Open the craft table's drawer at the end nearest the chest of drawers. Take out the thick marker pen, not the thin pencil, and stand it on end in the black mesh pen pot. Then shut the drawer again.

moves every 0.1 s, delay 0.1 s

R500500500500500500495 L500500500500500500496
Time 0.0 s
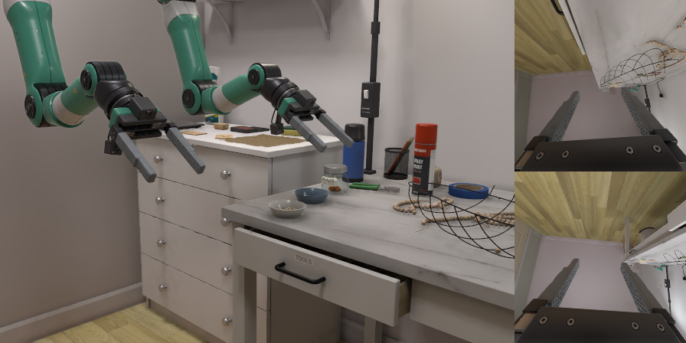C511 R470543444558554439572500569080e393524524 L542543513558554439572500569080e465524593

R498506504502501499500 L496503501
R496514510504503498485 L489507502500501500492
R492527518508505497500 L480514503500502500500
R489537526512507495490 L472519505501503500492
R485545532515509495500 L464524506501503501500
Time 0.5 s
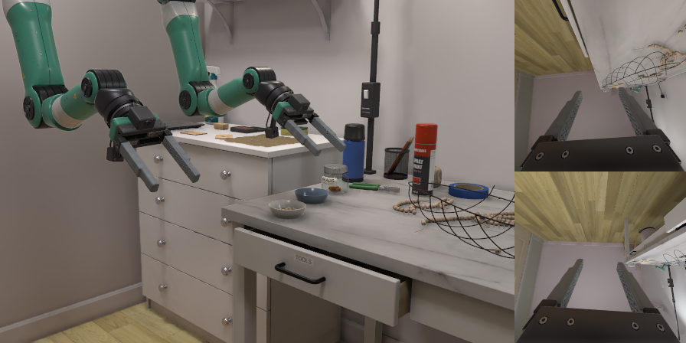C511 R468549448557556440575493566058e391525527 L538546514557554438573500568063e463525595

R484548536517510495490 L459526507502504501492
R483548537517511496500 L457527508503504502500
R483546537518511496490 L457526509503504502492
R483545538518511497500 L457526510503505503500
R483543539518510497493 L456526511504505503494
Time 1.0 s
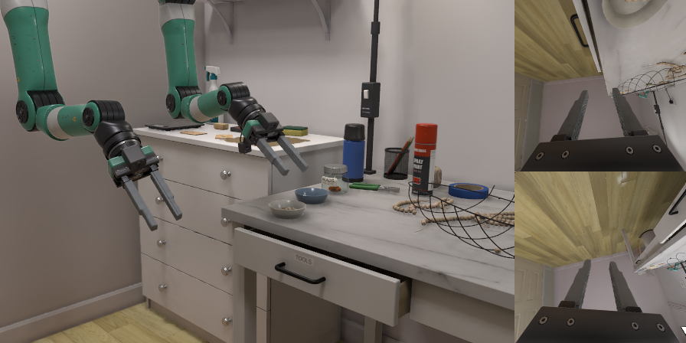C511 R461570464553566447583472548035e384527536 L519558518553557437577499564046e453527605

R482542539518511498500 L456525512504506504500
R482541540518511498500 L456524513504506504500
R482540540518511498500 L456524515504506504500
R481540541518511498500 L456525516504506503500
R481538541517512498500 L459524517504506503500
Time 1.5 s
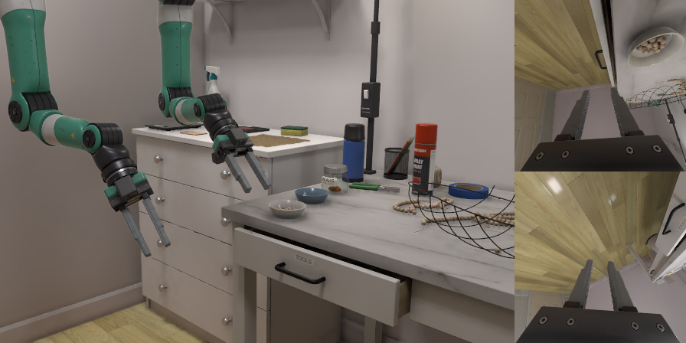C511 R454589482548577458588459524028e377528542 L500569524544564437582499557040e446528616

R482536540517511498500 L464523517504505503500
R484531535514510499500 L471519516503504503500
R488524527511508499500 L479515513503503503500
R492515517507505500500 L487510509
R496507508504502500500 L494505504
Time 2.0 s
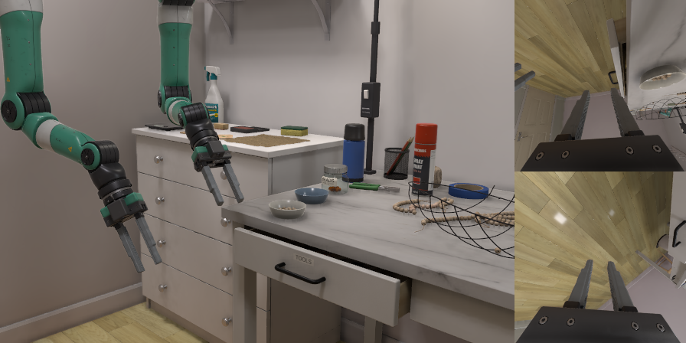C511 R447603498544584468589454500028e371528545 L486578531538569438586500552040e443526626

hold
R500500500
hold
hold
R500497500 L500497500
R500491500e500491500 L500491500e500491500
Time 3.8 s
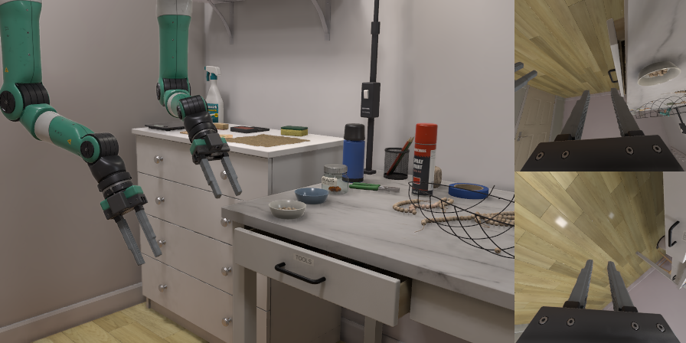C511 R447599498544585471589454500028e371523544 L486574532538569439585500553040e442521626

B517483544
B520480553
B523477562
B526474569
B528472574
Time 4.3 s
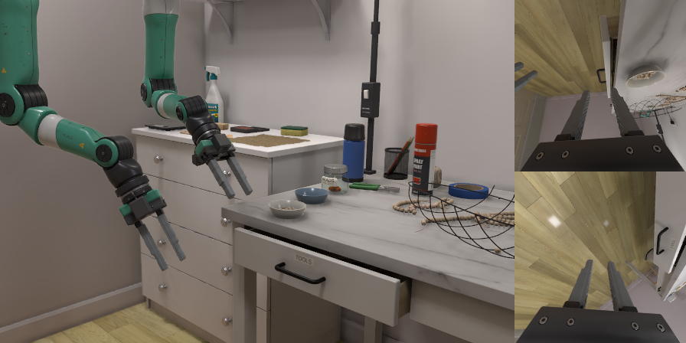C511 R462599492549585480587454516028e377523524 L493574532549569447573500568040e433521618

B529471577
B530471578
B530471578
B529472577
B527473573
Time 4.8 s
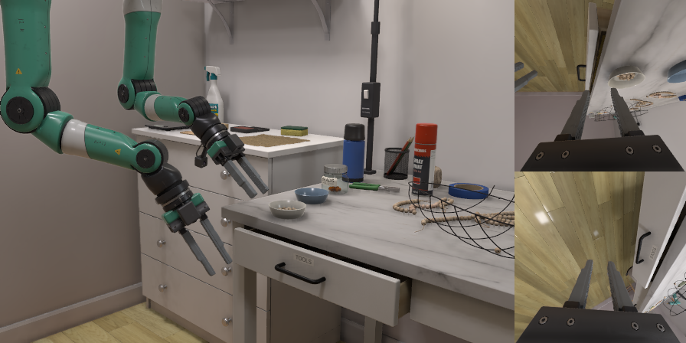C511 R486599487553585494579454541028e395523495 L504574535562569463551500586040e422521600

B525475567
B522478560
B519481551
B515484541
B511488531
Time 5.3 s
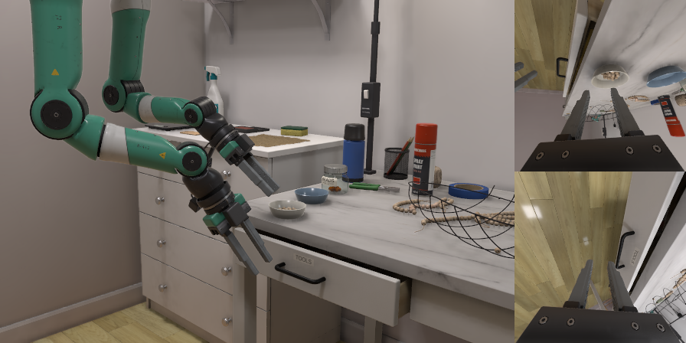C511 R505599489552585507568454558028e416523475 L512574540569569478530500595040e417521584

B507492520
hold
hold
hold
hold
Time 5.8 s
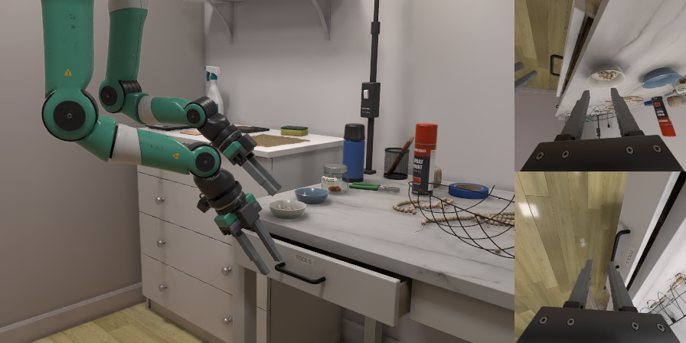C511 R508599490552585509565454561028e422523470 L513574541570569482525500597040e416521579

hold
hold
R507503506
R514506512
R523511517
R526514518500499500500
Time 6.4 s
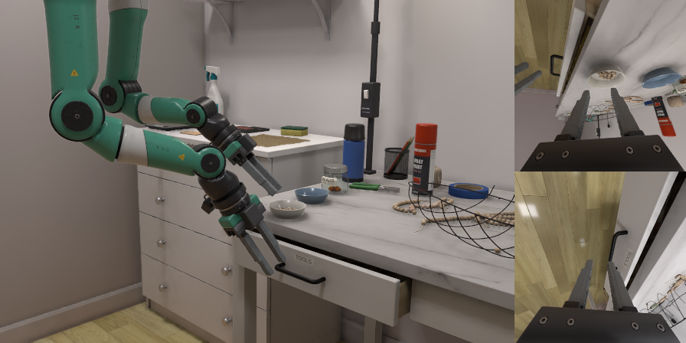C511 R511600493552585509565454561028e425523471 L513574541570569482525500597040e416521579

R524517516
R520518512
R514518507
R511516503
R507510501
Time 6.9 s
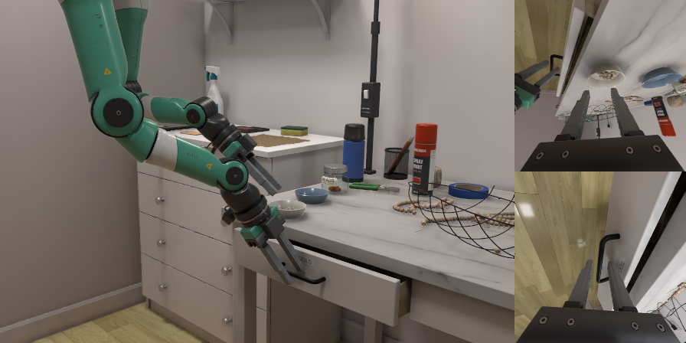C511 R521608498552585510564454561028e440522476 L513574541570569482525500597040e416521579

hold
R502502501500500500472
hold
R501500501
hold
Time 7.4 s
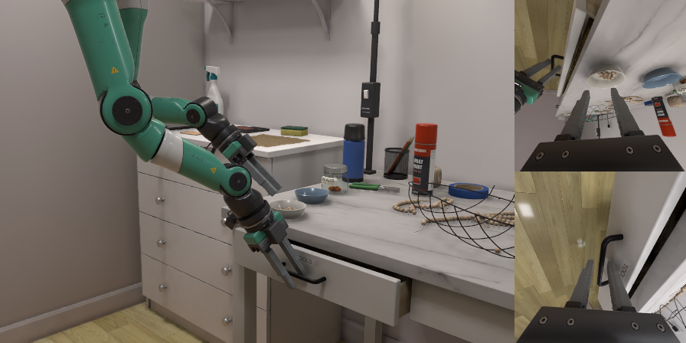C511 R522610498552585510564454561018e443521477 L513574541570569482525500597040e416521579

hold
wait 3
R493500493 L496498494500503500500
R486500486 L491496488501506500500
R476500476 L484495480501509501500
R470500470 L480497475501511503500
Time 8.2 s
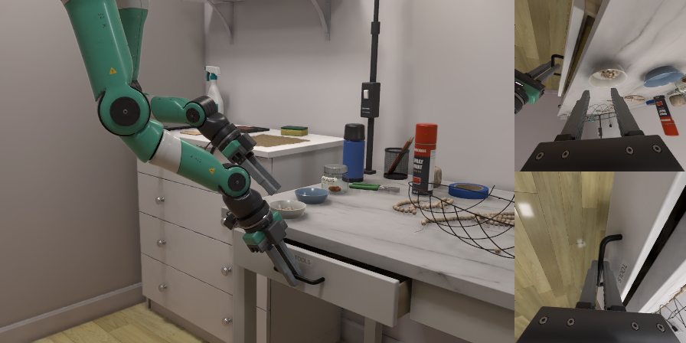C511 R521610497552585510564454561009e441522476 L512573539569569480528500596040e416521580

R466500465 L476503472502514504500
R463500462 L474509471502515505500
R461500460 L473517472503515506500
R461501459 L474523474503515507500
R461501459 L474528476504515507500
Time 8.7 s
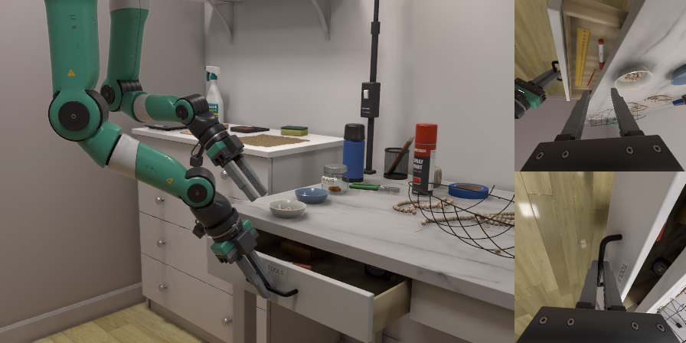C511 R505610482552585511563453562009e423523472 L502575528560574469547499588040e416521582

R461501459 L474530479504514507500
R464501462 L475530481504513507500
R468501466 L478527484504512506500
R475501473 L483522487503510505500
R481501480 L487516491502507504500
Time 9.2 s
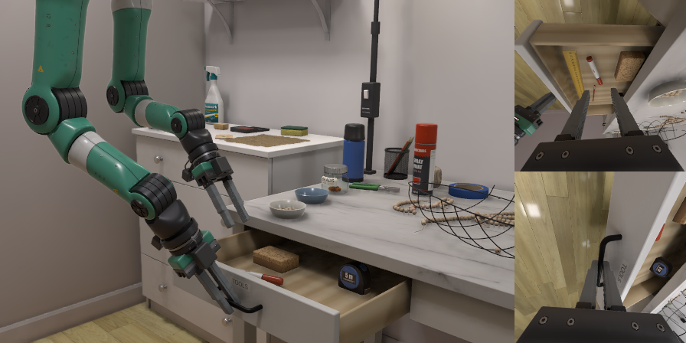C511 R489610467552585512563453561009e412521479 L490588519544582463565499576040e420521582

R489501487 L493509494
hold
hold
hold
R500501498499502500517 L500508495500496500495
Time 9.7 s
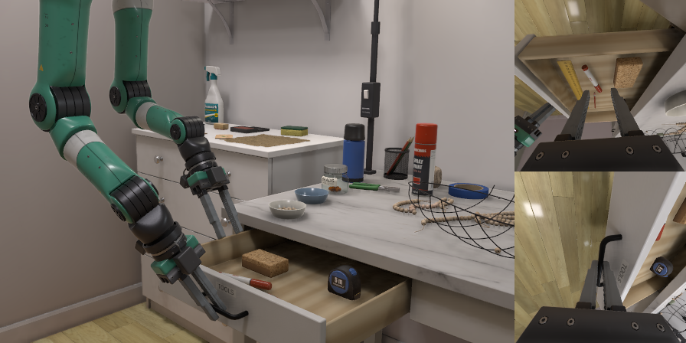C511 R484610462552585512563453561009e413520483 L487592516539584462569500572040e422522581

L499516489500492500488
R501501499 L498527482500487500500
R500499498 L497531479500484499500
R495492499 L496529480499484499500
R491484498 L496522485499487499500
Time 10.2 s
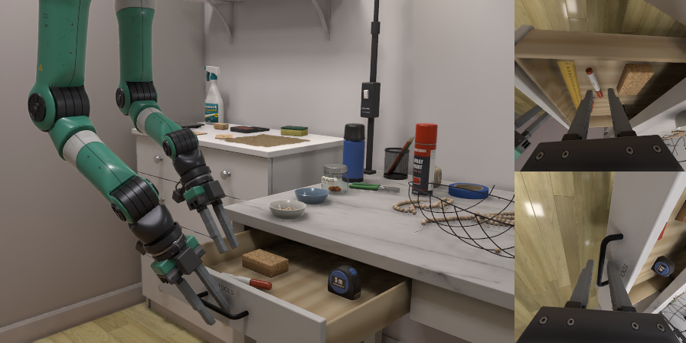C511 R484610461552585510564453561026e412520483 L487600511544584468559500581028e428523576

R487481498 L497513491
R488481498
R492487499
hold
hold
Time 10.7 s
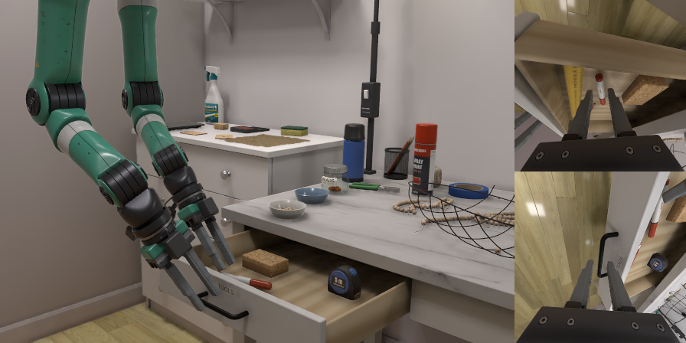C511 R479603461552585510564453561026e409518489 L485606507549583473549500587028e432523570

hold
L500506500501500502500
L500513500502500503500
L500518500502500504500
L500517500502500505500
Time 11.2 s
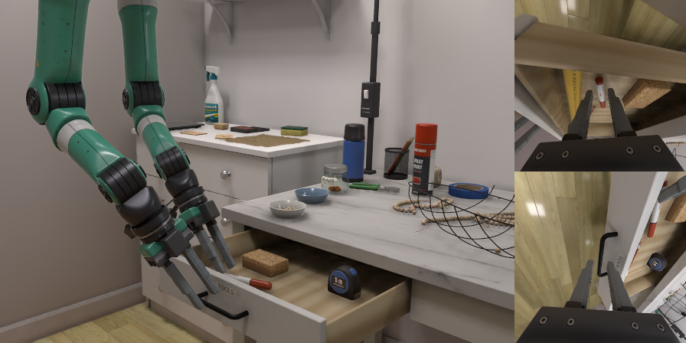C511 R479602461552585510564453561026e409518490 L486609507547584474549500587028e432523569

L500512501
hold
hold
hold
L499500500500500500472
hold
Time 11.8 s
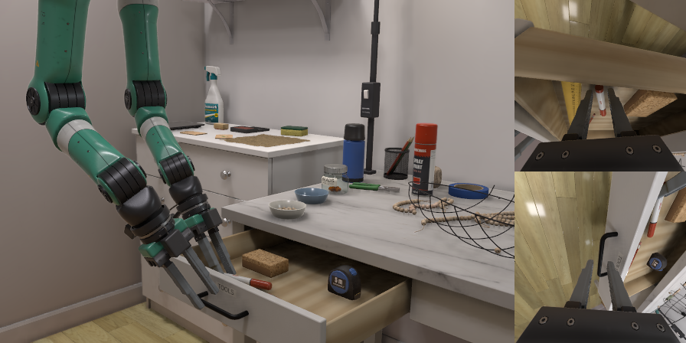C511 R479602461552585510564453561026e409518490 L486613507544586475549500587028e435522565

L499500499
hold
hold
hold
hold
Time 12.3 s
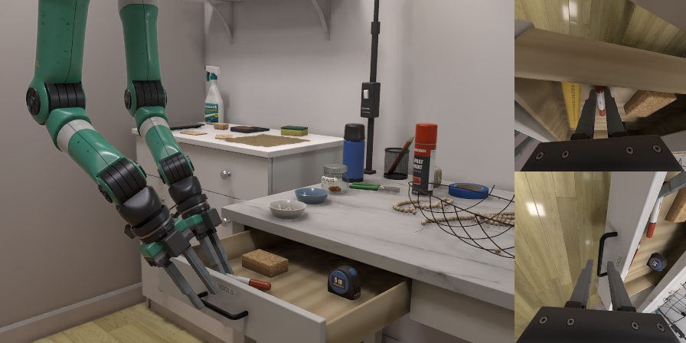C511 R479602461552585510564453561026e409518490 L485613507544586475549500587014e434522565

L501490500499500497500
L502478502498501494500
L502468513499506492500
L501463526502511492500
L500460537505516492500
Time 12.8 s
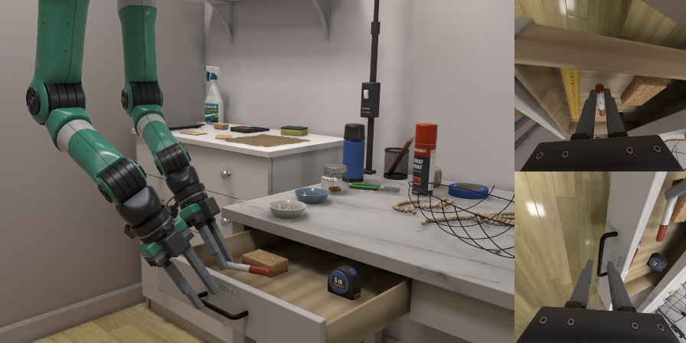C511 R479602460552585510564453561026e409518490 L486605509548583472553498585014e431523571

L499457542507518491500
L497455544508518491500
L496453544508517490500
L494454542509516490500
L493456539509515490500
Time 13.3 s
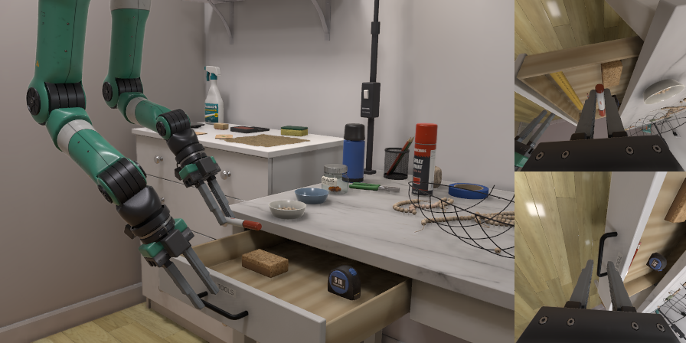C511 R479602461552585510564453561026e409518490 L485585528550580467572482567014e415519589

L493463532508512492500
L495472524506509493500
L498484514
L499493506
hold
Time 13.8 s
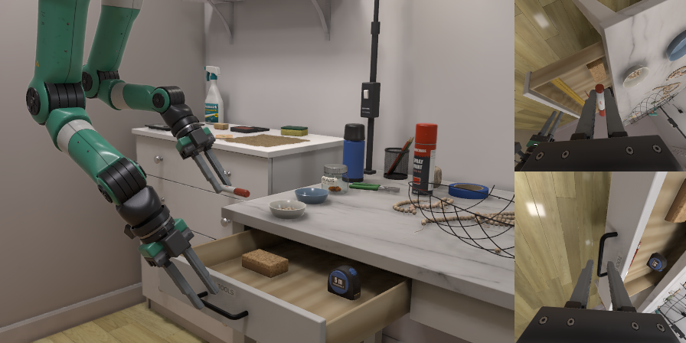C511 R479603461552585510564453561026e409518490 L483572539554578467578469554014e399513592

hold
hold
B501500497
B503501490
B506502480
B510503469
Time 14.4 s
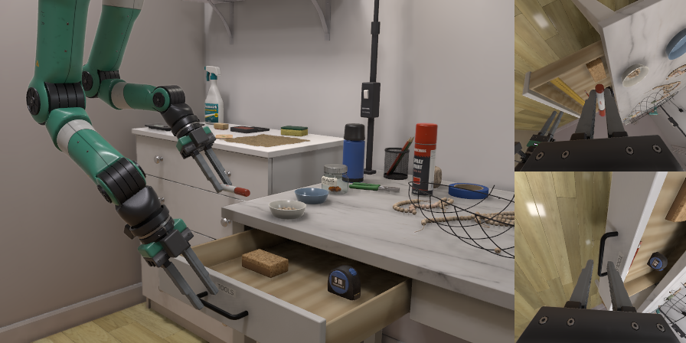C511 R479602460552585509565453560026e409518490 L483572539553578466579469553014e400513592

B514503459
B517504450
B520505442
B522505435
B524505429
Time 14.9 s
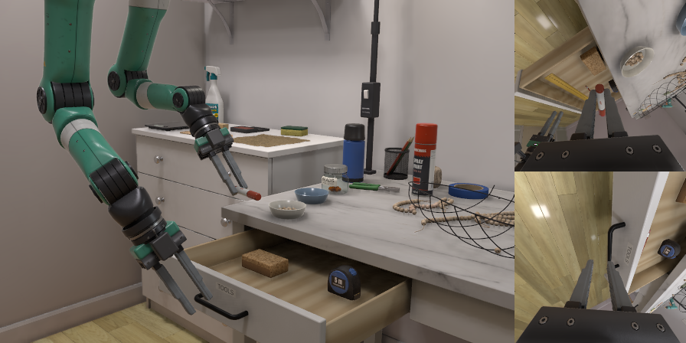C511 R476602454553585501574453549026e412518495 L493572531547578458586469539014e420513597

B526505424
B527506421
B527506420
B527505420
B527505421
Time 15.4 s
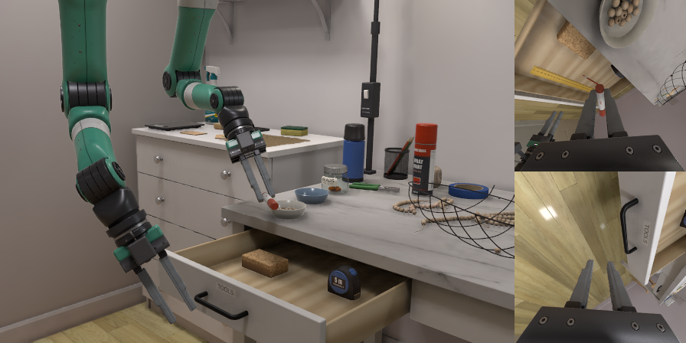C511 R470602445551585486584453526026e420518502 L507572514534578447594469513014e456513598

B526505424
B524505428
B522505433
B520505440
B517504448
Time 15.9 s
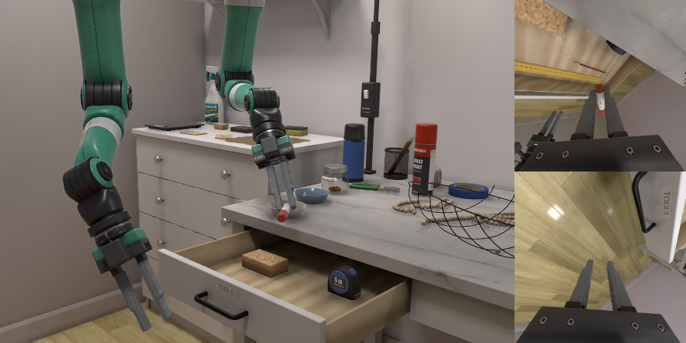C511 R461602438545585472588453502026e428518507 L516572494517578439594469487014e490513590

L500500500 B514503457
B511502467
B508502478
B504501488
hold
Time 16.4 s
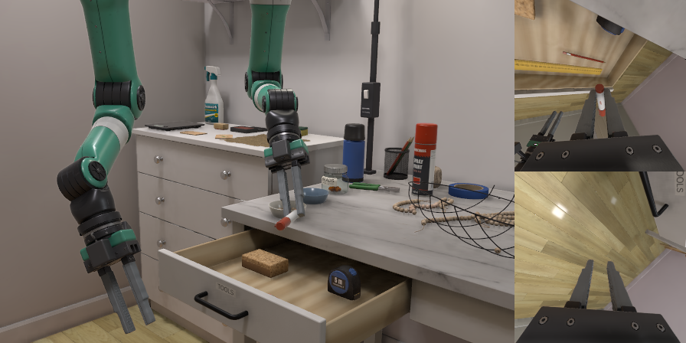C511 R455602436541585466588453488026e433518509 L518572483508578438591469473014e506513581

hold
hold
hold
hold
L509500503501500496500
L520500506502501491500
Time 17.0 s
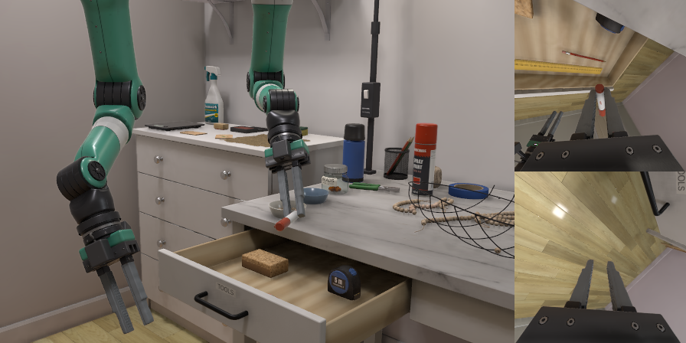C511 R455602436540585466588453488026e433518509 L518572483508578437591469472014e507513581

L533499511505501485500
L541499516507501482500
L546498521509501480500
L547498526510501479500
L546496530511501479500
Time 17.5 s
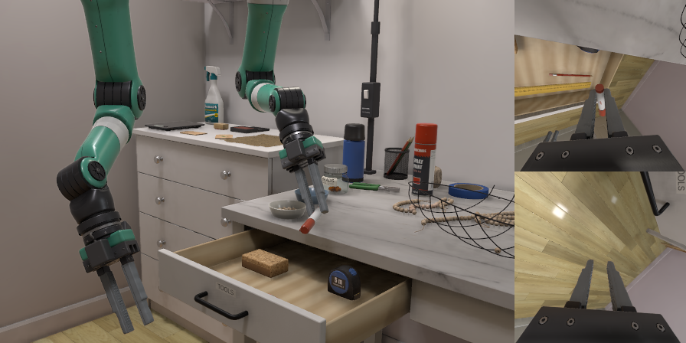C511 R455602436540585466588453488026e433518509 L532571487523579443582453468014e499512580

L544495533513501480500
L543494535514500481500
L541493538515499481500
L540491540516499482500
L538490542517498483500
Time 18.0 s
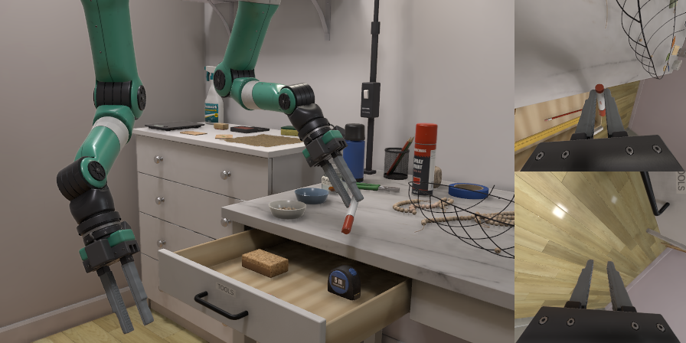C511 R455602436540585466588453488026e433518509 L552569501546578457564437456014e486511575

L537488543518498484500
L535487545519497485500
L533486547519497486500
L530485548520496486500
L527483550520495487500
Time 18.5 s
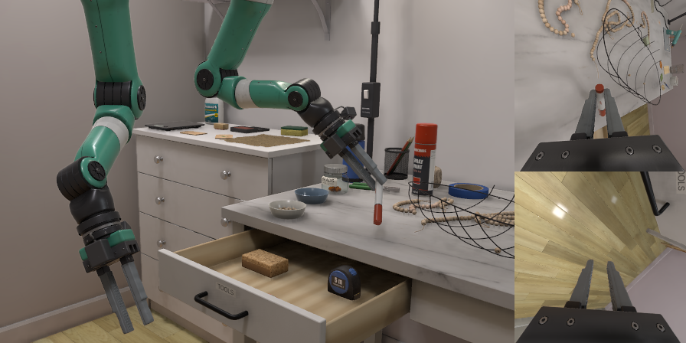C511 R455602436540585466588453488026e433518509 L568564520565573479550437440014e476511565

L525482551521495488500
L522482552521495490500
L520481553522494491500
L516480553522494492500
L513480554522493493500
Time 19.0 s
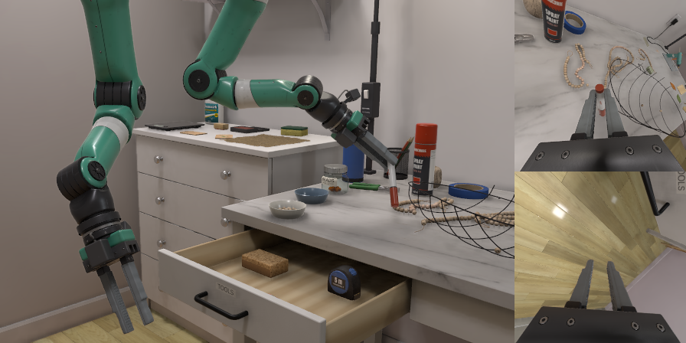C511 R455602436540585466588453488026e433518509 L579557542578562505545450426014e471511552

L509480553522493494500
L505479553523493495500
L502479552523493497500
L499478551523493498500
L496478549522493499500
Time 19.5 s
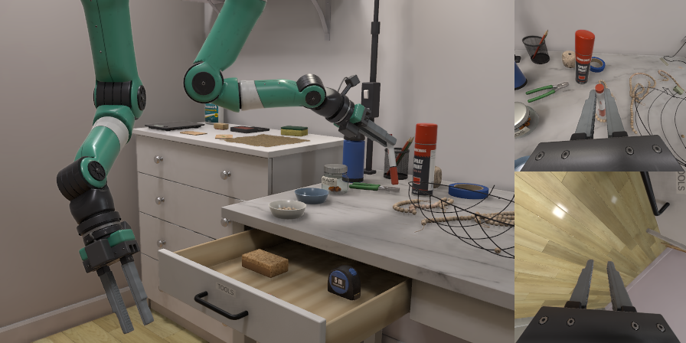C511 R455602436540585466588453488026e433518509 L583548565581549532549473417014e472512540

L494480545521493500500
L494483537518494500500
L494487527513496500500
L496492516508498500500
hold
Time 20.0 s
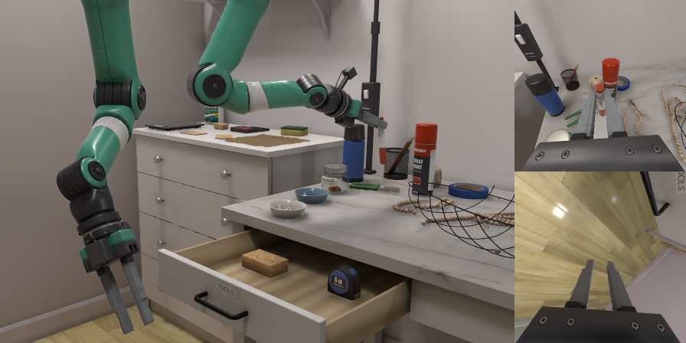C511 R455602436540585466588453488026e433518509 L581540584578536552556498417014e476513531

hold
hold
L505500511499496500500
L510499524499492500500
L517498539499488501500
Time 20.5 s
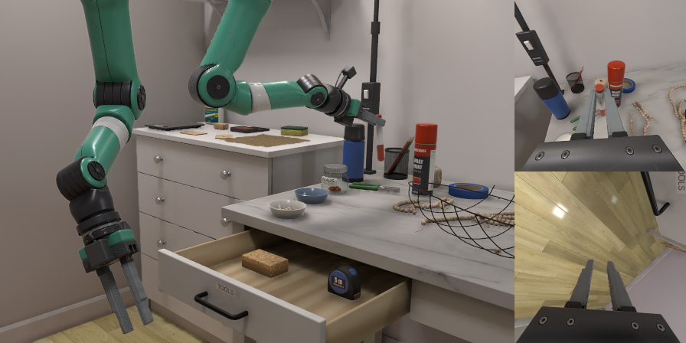C511 R455602436540585466588453488026e433518509 L581539587576534555559500419014e477514529

L520498548500486501500
L522498554500484501500
L522498555499483501500
L522497556499482500500
L523497555499482500500
